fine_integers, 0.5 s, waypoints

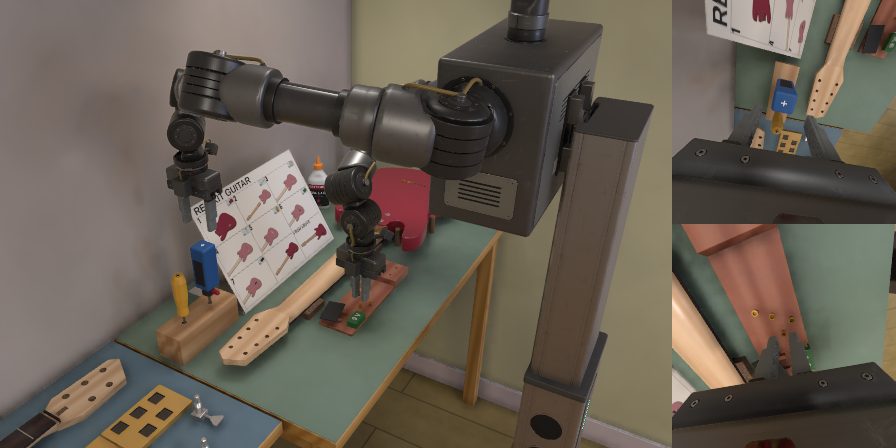R 365 -18 49, 0 0 -100, -100 10 0, 16. L 635 210 286, 0 0 -100, -100 2 0, 60. Base. Camera -228 1084 951, 45 -75 -49, -86 -51 -1
36532,-1777,4884,21085,-23257,4,1600,63458,20975,28631,21988,-22435,74,5967,0,0,0

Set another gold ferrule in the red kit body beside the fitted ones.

36570,-1819,2759,21064,-23314,-27,1600,63461,20969,28623,21989,-22435,73,5967,2,0,0
